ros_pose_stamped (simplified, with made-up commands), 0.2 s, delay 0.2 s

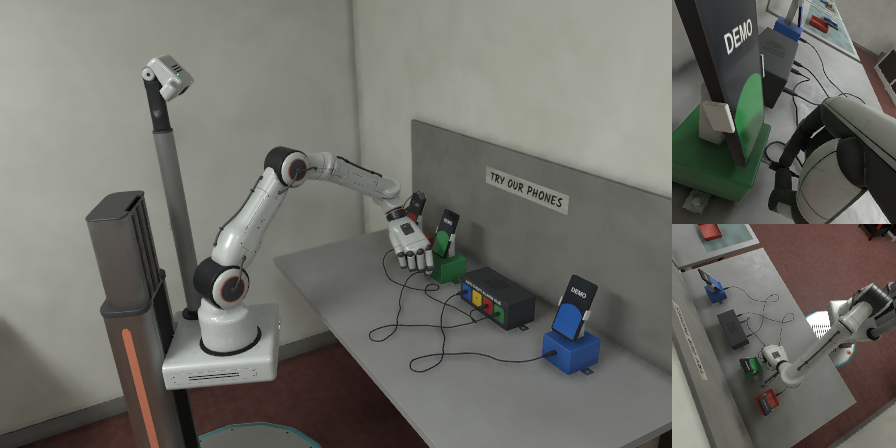R 649 266 834, 16 4 -99, 26 -97 0, 0, tips 25 53 154, 27 77 156, 9 64 89, -15 61 79, -31 59 72. Base. Camera 348 -1333 1697, 2 92 -38, 100 -5 -7
pose: {position: {x: 0.6487, y: 0.2660, z: 0.8338}, orientation: {x: -0.988, y: -0.129, z: -0.081, w: 0.011}}
gripper: {position: 0.0000}
thumb: {thumb_x: 0.0246, thumb_y: 0.0529, thumb_z: 0.1537}
index: {index_x: 0.0269, index_y: 0.0774, index_z: 0.1564}
middle: {middle_x: 0.0091, middle_y: 0.0637, middle_z: 0.0888}
ring: {ring_x: -0.0145, ring_y: 0.0606, ring_z: 0.0795}
little: {little_x: -0.0312, little_y: 0.0591, little_z: 0.0721}
base: {forward: 0.0000, left: 0.0000, turn_left: 0.000}

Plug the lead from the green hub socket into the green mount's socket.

pose: {position: {x: 0.6558, y: 0.2696, z: 0.8342}, orientation: {x: -0.988, y: -0.129, z: -0.081, w: 0.011}}
thumb: {thumb_x: 0.0267, thumb_y: 0.0725, thumb_z: 0.1435}
index: {index_x: 0.0300, index_y: 0.0586, index_z: 0.1448}
middle: {middle_x: 0.0091, middle_y: 0.0637, middle_z: 0.0887}
ring: {ring_x: -0.0145, ring_y: 0.0603, ring_z: 0.0795}
little: {little_x: -0.0303, little_y: 0.0588, little_z: 0.0725}
base: {forward: 0.0001, left: 0.0001, turn_left: 0.000}
